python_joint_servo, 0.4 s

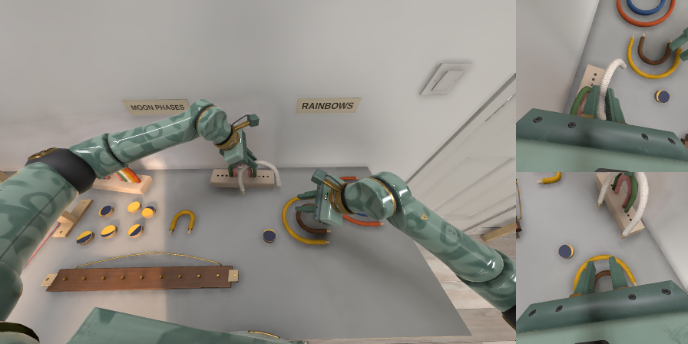R joints 45 41 -51 125 -150 81 -47, 446 -72 123, 32 55 -77, 94 -12 31, 26. L joints 77 38 -71 101 -128 77 -41, 553 88 162, 28 -45 -85, -95 -25 -18, 14. Torso joints 298. Base. Camera 160 12 552, 67 10 -74, 15 -99 0
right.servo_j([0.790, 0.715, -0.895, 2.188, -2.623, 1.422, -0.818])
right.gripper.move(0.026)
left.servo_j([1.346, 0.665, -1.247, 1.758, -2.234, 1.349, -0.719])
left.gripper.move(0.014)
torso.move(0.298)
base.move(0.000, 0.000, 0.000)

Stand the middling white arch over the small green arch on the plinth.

right.servo_j([0.697, 0.737, -0.922, 2.195, -2.621, 1.510, -0.665])
left.servo_j([1.384, 0.762, -1.332, 1.904, -2.499, 1.331, -0.687])
left.gripper.move(0.000)
